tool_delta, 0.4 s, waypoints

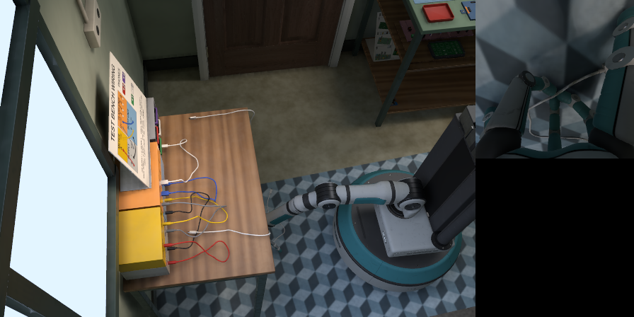R 103 2360 841, 0 100 0, 13 0 99, 5, tips 0 -9 133, 113 -37 129, 7 9 133, -7 9 133, -113 -37 129. Base. Camera 2360, 0 87 50, 100 0 0

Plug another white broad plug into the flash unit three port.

R499500501500500500495t500503500i500500500m496495501r504495501l499500500 B500500500
